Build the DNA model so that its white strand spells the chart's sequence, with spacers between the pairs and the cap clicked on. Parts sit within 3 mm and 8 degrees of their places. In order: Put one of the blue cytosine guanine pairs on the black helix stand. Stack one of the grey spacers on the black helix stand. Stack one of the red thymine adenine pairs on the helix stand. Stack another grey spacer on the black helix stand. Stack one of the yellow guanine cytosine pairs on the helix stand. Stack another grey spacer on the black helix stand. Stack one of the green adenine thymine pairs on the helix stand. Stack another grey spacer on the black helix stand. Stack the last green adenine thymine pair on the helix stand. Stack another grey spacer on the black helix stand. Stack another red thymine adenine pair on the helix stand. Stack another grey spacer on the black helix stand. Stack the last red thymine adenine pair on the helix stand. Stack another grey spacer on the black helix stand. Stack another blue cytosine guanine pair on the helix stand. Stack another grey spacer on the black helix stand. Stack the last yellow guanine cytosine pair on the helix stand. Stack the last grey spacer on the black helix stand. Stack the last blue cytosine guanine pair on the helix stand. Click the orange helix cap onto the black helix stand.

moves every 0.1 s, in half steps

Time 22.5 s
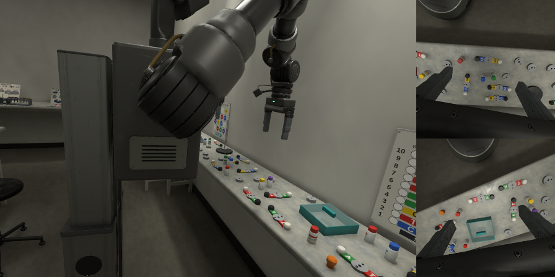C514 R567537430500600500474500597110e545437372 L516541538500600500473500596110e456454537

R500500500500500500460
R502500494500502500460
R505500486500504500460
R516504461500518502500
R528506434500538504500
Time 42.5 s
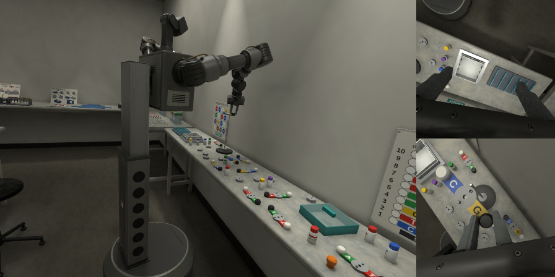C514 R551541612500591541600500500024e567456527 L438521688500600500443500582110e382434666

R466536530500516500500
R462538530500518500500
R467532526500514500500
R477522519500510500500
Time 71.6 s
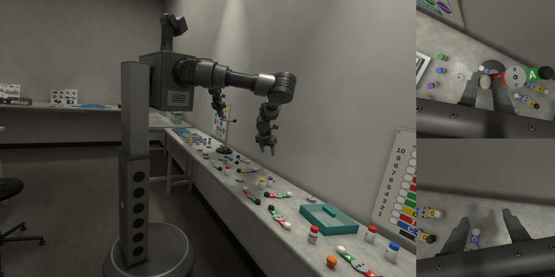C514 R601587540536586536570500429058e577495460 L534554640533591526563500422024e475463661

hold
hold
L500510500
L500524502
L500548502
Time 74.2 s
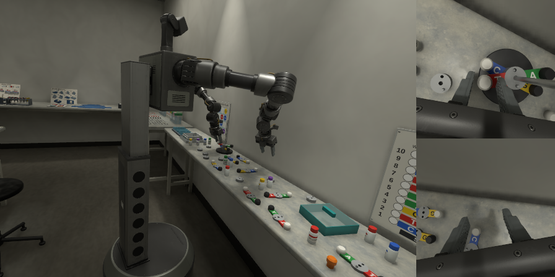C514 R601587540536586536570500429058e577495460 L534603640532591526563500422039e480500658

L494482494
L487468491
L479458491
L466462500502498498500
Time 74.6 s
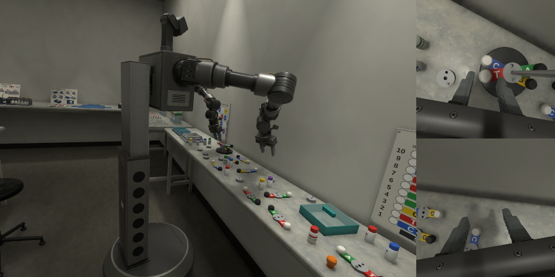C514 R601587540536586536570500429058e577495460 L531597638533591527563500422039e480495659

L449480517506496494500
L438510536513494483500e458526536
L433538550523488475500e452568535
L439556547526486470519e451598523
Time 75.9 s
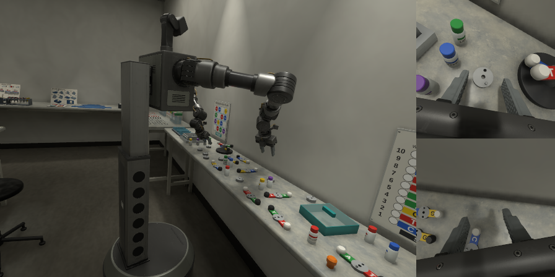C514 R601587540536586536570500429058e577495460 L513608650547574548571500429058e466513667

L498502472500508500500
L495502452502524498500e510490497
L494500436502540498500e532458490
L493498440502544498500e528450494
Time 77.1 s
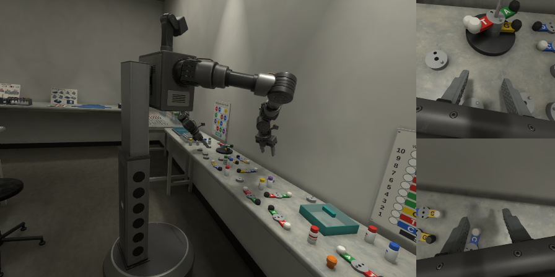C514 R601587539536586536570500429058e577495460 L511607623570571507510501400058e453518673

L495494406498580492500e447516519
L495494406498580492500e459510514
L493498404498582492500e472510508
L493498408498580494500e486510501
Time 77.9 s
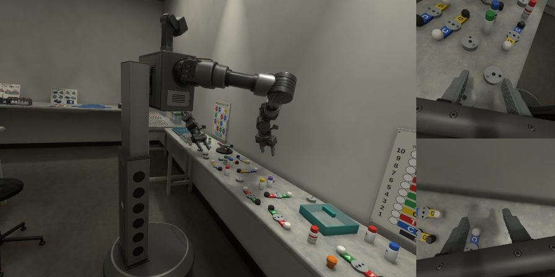C514 R601587540536586536570500429058e577495460 L508607590552564444426501432058e447524673

L496506470498512500500e513512487
L497504486
hold
hold
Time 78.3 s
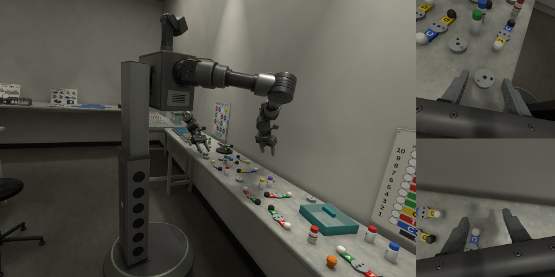C514 R601587539536586536570500429058e577495460 L508608586549564441423500437058e448526672

L504506494
L509514485
L515524479
L515528479
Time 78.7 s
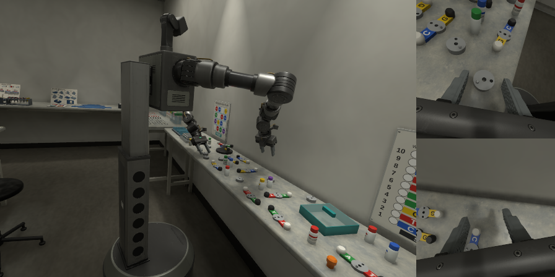C514 R601587540536586536570500429058e577495460 L509610584549564440423500436058e450528670

L511528485
L506524492
L502518498502498500500
L498514500
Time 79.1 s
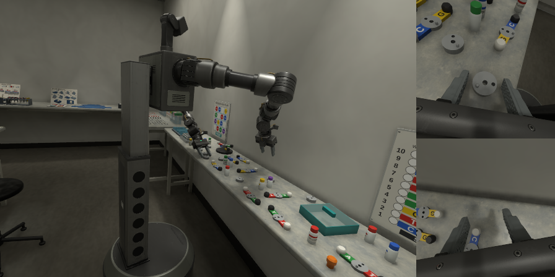C514 R601587540536586536570500429058e577495460 L511615582549564441423500436058e452532667

hold
hold
L500500500
L500500500500500500478
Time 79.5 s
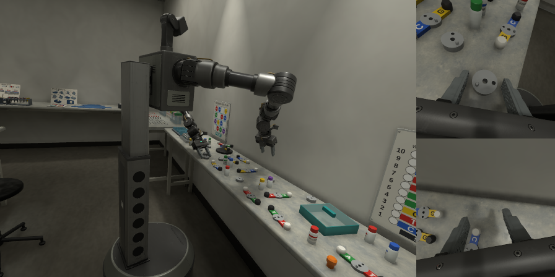C514 R601587540536586536570500429058e577495460 L511616582549564441423500436058e451533666

L502500500
hold
hold
hold
hold
L500500500500500500494
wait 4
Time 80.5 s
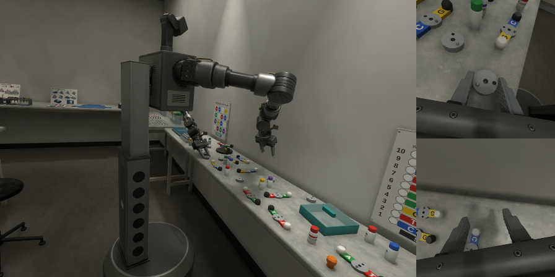C514 R601587540536586536570500429058e577495460 L511616582549564441423500436041e452533666

L498488500
L500472502
L502444508
L507424518500498500500
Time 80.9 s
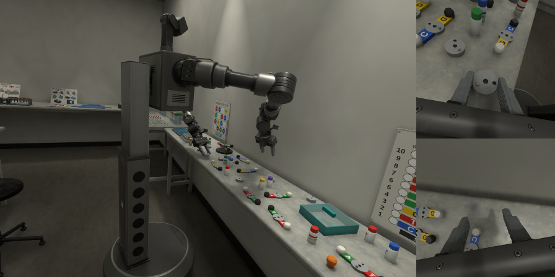C514 R601587540536586536570500429058e577495460 L511609583549564442423500436041e452530668

L516408539500494500500
L525406555500490500500e490420541
L534408570500486500500e484416541
L536414576500484500500e482420535
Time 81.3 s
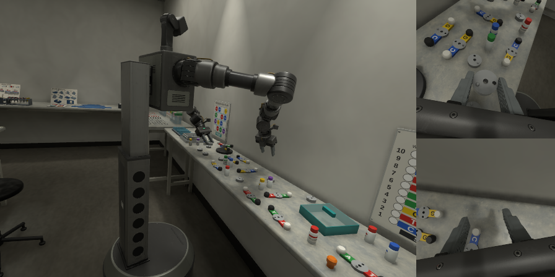C514 R601587540536586536570500429058e577495460 L516592594553564445428500430041e450516676

L538416580498482500500e474424534
L537416582500482500500
L536414580500482500500
L536414578500482500500
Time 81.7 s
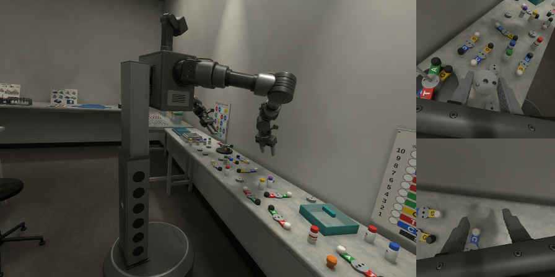C514 R601587540536586536570500429058e577495460 L523576609560564452437500422041e444501681

L536412576500482500500
L534412574500484500500
L532418570500486500500e479432511
L530426562500488500500
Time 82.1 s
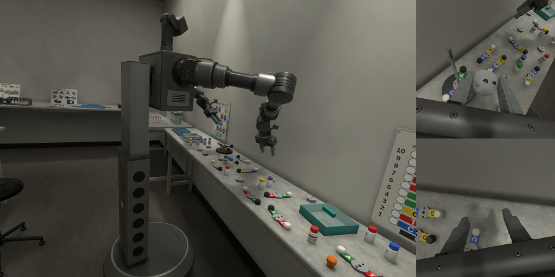C514 R601587540536586536570500429058e577495460 L530560623564564458445500416041e439489684

L523440551500490500500
L518454541
L514470529
L509482520
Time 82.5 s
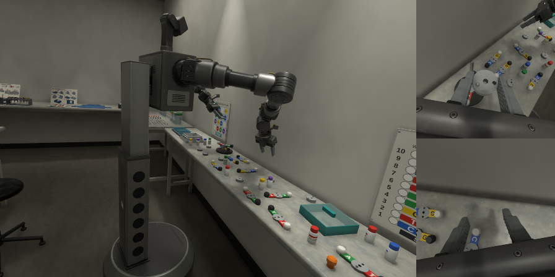C514 R601587540536586536570500429058e577495460 L533552630565564460448500414041e437482685

L505490510
hold
hold
hold
L508500500
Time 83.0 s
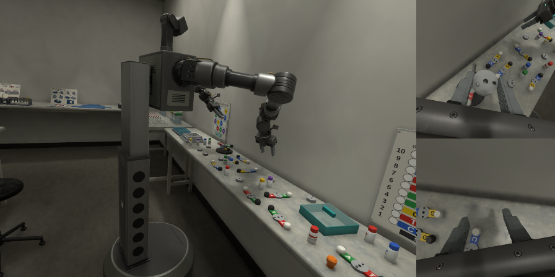C514 R601587540536586536570500429058e577495460 L534551631566564460448500414041e437481685

L516500499
L530502498
L538502500
L544504500
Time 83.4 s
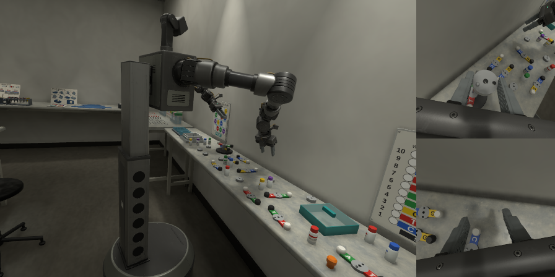C514 R601587540536586536570500429058e577495460 L540551631566564460448500414041e441481684

L542504500
L534506498
L526506499
L514508501
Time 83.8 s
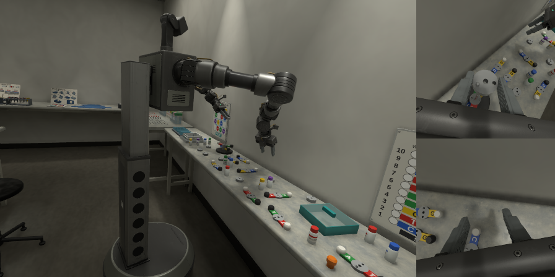C514 R601587540536586536570500429058e577495460 L546552631565564460448500414041e447482682

L504510500
L500516500
L500518500
L500514500
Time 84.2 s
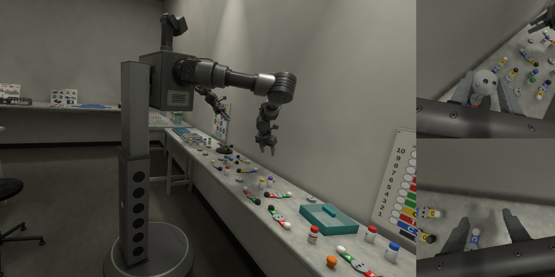C514 R601587540536586536570500429058e577495460 L546555631566564460448500414041e448484681

hold
hold
hold
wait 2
L500510500
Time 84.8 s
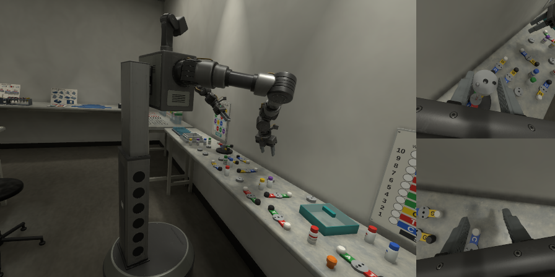C514 R601587540536586536570500429058e577495460 L546556631566564460448500414041e448485681

L500522500e506506498
L500546500
L500568500
L500594500
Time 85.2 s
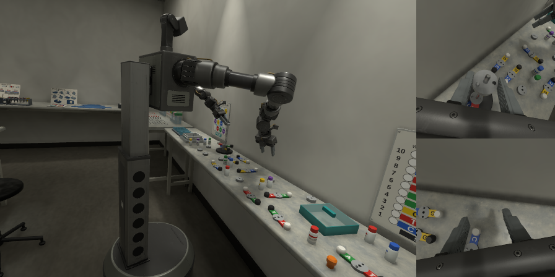C514 R601587539536586536570500429058e577495460 L546565631565564460448500414041e449489681

L500612500
L500622500500498500500
L500620500
L500608500
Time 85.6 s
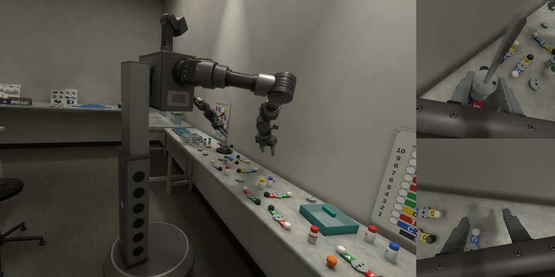C514 R601587540536586536570500429058e577495460 L546588631566564461449500414041e452504678

L500592500e515556477
L500566500e515540481
L500546500
L500530500
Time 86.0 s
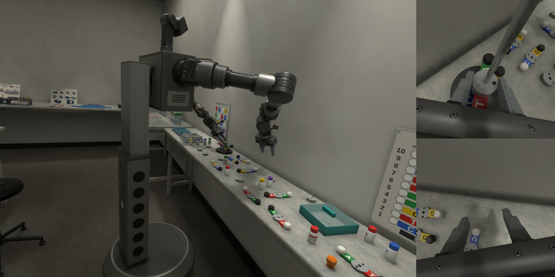C514 R601587540536586536570500429058e577495460 L546600631566564461449500414041e455514674

L500520500
hold
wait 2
L500502500500500500514
hold
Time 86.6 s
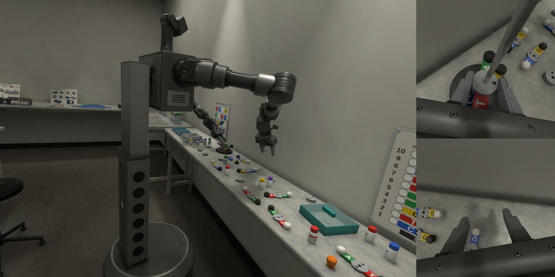C514 R601587540536586536570500429058e577495460 L546602631566564461449500414041e455515673

hold
hold
L498498500
L490490505
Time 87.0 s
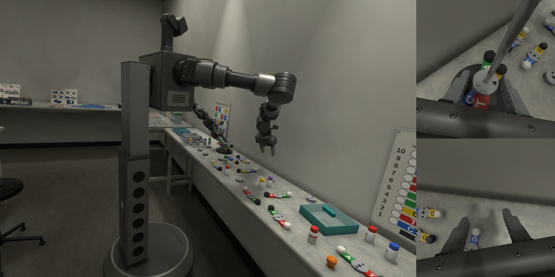C514 R601587540536586536570500429058e577495460 L546602631566564461449500414055e455516673

L481482511
L467468520
L457460518
L450466493500502500500
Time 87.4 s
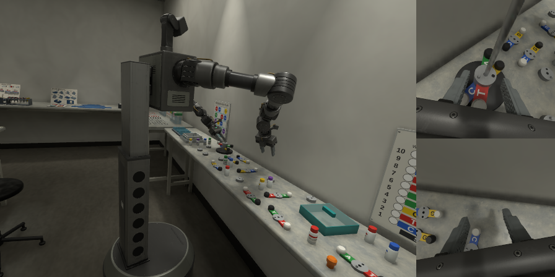C514 R601587540536586536570500429058e577495460 L541597634566564461449500414055e449511677

L449480455500502500503
L449496417500506502500
L454506394500506500500
L460512384500508500500
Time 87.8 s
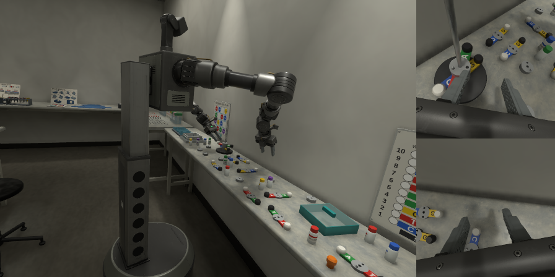C514 R601587540536586536570500429058e577495460 L531595621565565459447500415058e445511679

L465516380500508500500e529534476
L471516379500508500500e538536470
L473520377500508500500e542544464
L479520379500508500500e544550458
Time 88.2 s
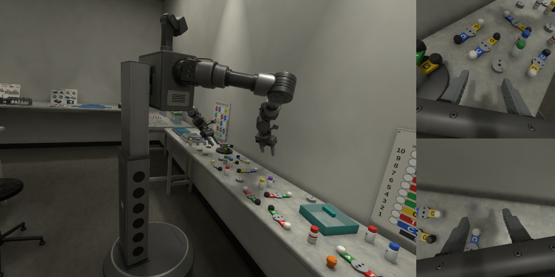C514 R601587540536586536570500429058e577495460 L525598598563564456442501418058e452519673

L485522379500508500500e549552449
L491522376498508500500
L495524378498508500500
L497524380
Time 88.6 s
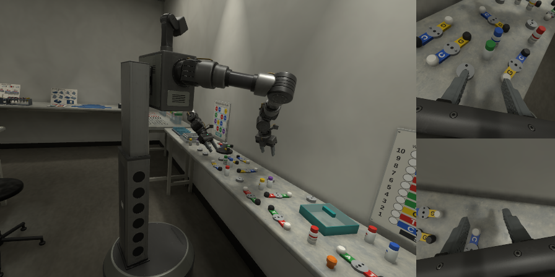C514 R601587540536586536570500429058e577495460 L523602575560564452438500421058e461529663

L502524388
L503522404
L504520422e533536438
L503514446
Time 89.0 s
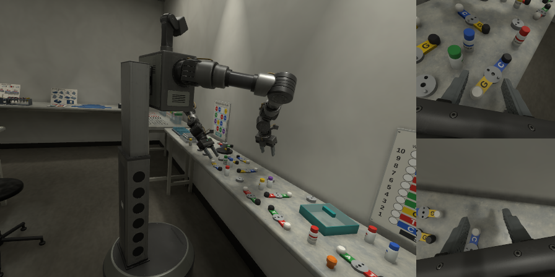C514 R601587539536586536570500429058e577495460 L524607556560564452437500422058e468539649

L502510466
L501504484
hold
hold
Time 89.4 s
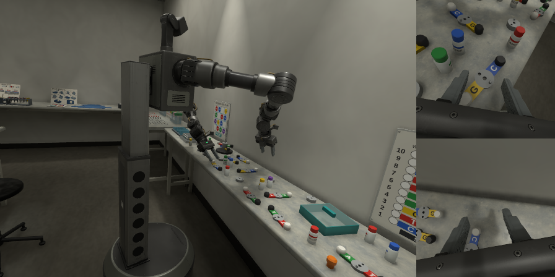C514 R601587540536586536570500429058e577495460 L524608551560564452437500422058e470541645

hold
L506506494
L511514487
L517524481500502500500
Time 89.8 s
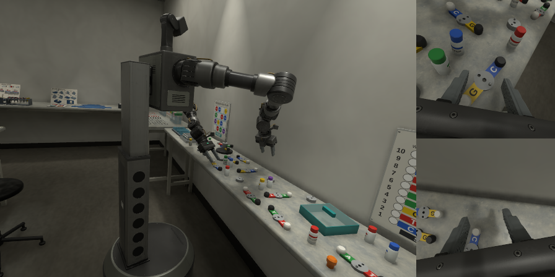C514 R601587540536586536570500429058e577495460 L525610550560564452437500422058e471541644

L517530481
L513528487
L506522494
L502516500
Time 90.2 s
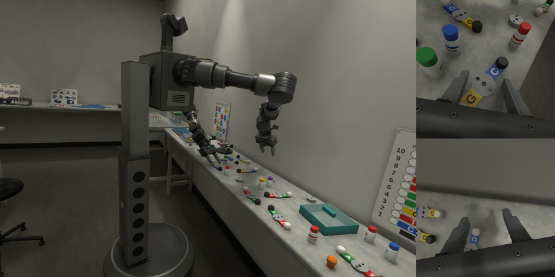C514 R601587539536586536570500429058e577495460 L528615547559564451437500423058e472544640

L498514500
hold
L500504500
hold
L500500500500500500478
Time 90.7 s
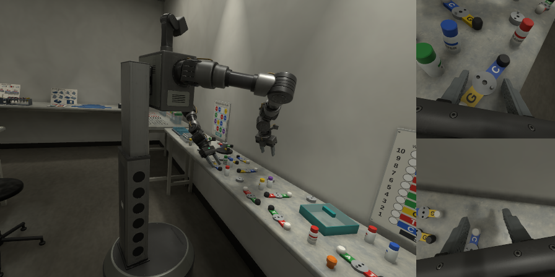C514 R601587540536586536570500429058e577495460 L528616547559564451437500423058e471545639

L500500500
hold
hold
hold
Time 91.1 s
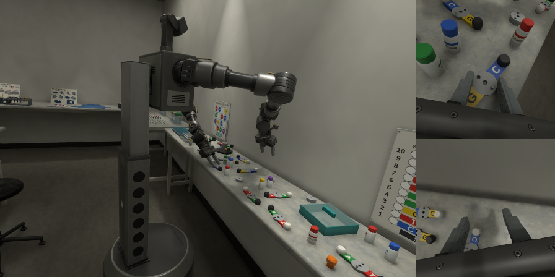C514 R601587540536586536570500429058e577495460 L528616547559564451437500423041e471545639

hold
L500500502500500500495
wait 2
L500486500
L500470500
L502440506
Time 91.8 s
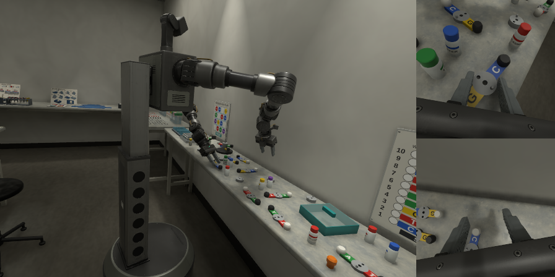C514 R601587540536586536570500429058e577495460 L528613547559564451437500423041e472544640

L505418518500498500500
L514400537500488500500e517438545
L521396555500478500500e513436545
L528400573500464500500e504442544
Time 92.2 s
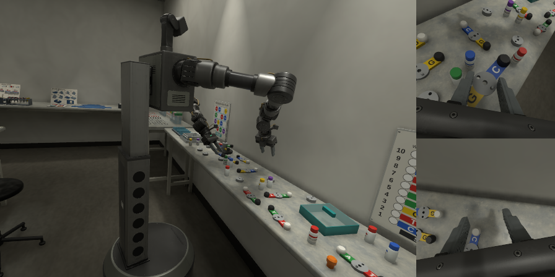C514 R601587540536586536570500429058e577495460 L531594555564564458445500417041e474534648

L531408584500454500500e500450538
L531416596500446498500e500454532
L532422598500444498500
L527434595500450500500
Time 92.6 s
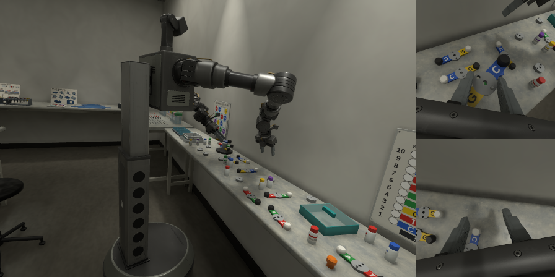C514 R601587540536586536570500429058e577495460 L536578573575564481475500403041e474524654

L525444585500456500500e528454494
L521452581502458500500e549446477
L518454575502460500500e562446457
L516456573500460502500e569428444
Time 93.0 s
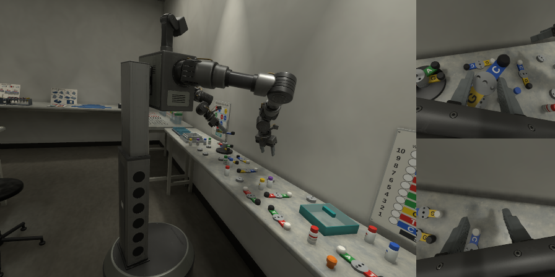C514 R601587540536586536570500429058e577495460 L540569588577564501501500400041e481515652

L514458571500460502500e588356433
L513454581502454502500e593294407
L509450592502450502500e576284398
L501448596502446504500e541326410
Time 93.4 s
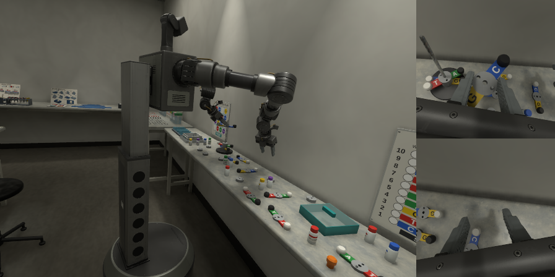C514 R601587539536586536570500429058e577495460 L542560603574564522530499405041e496484639

L495450598502444502500e518364429
L491458593502450502500e503398452
L490468581500464502500e492426472
L493480558500478502500e488444495
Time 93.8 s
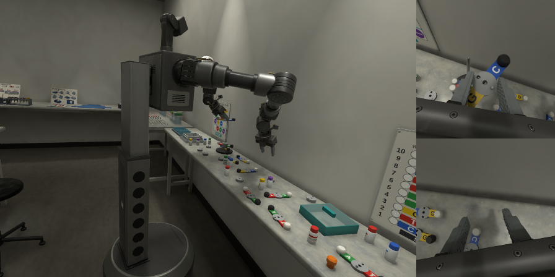C514 R601587540536586536570500429058e577495460 L541552619564564542555500416041e497463629

L496488540e488464503
L499494524e492480502
hold
hold
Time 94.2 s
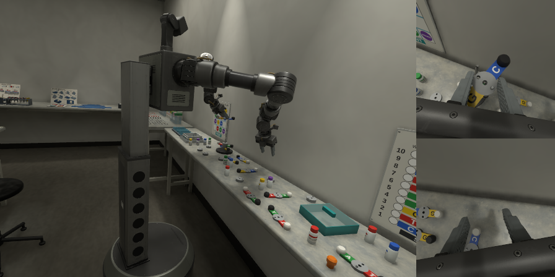C514 R601587540536586536570500429058e577495460 L541551623563564544557500418041e495458629

hold
L502500506
L507500512
L511502521
L516502529500500498500
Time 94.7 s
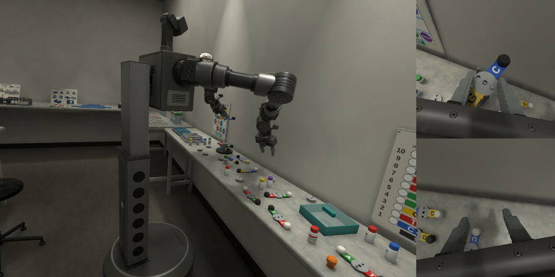C514 R601587539536586536570500429058e577495460 L542551625562564544557500418041e494458632

L518504535
L520504533
L516504527
L511504519
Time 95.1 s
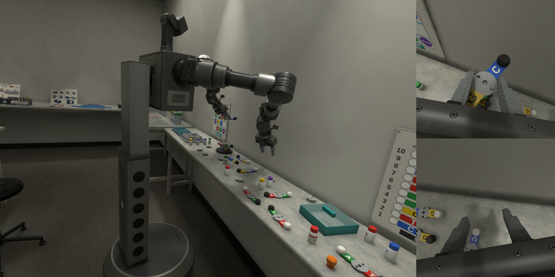C514 R601587540536586536570500429058e577495460 L545552631563564544557500418041e491460639

L505508510
L502512504
L500516500
L500518500
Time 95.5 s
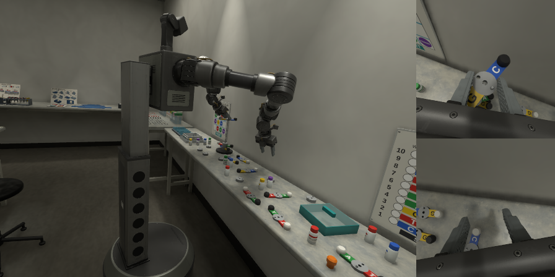C514 R601587540536586536570500429058e577495460 L546554632563564544557500418041e491462640

L500514500
hold
hold
hold
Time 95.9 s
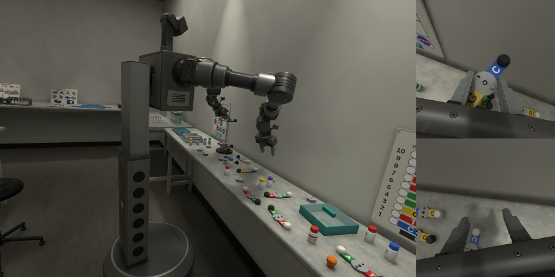C514 R601587540536586536570500429058e577495460 L546556632563564544557500418041e492464640

L498508500
L498520500
L500542500
L500560500e510562505
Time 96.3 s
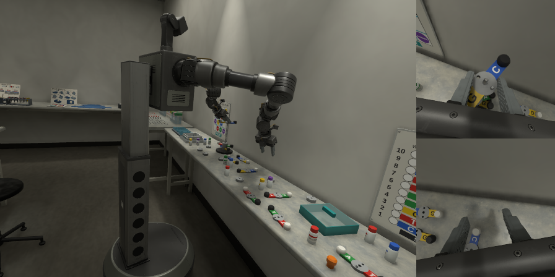C514 R601587540536586536570500429058e577495460 L546561632563564544557500418041e492467641

L500584500e505592518
L500600500e492622533
L500610500e480636535
L500612500e476628531
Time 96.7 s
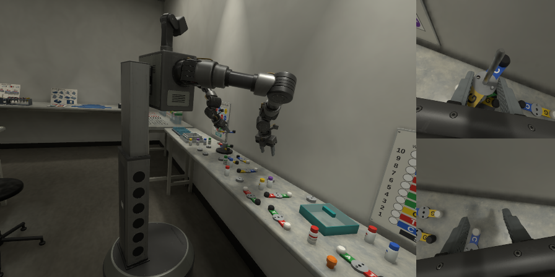C514 R601587540536586536570500429058e577495460 L546580632563564544557500418041e492488645

L500602500e475606517
L500584500e482574505
L500560500e490544503
L500540500e492528500
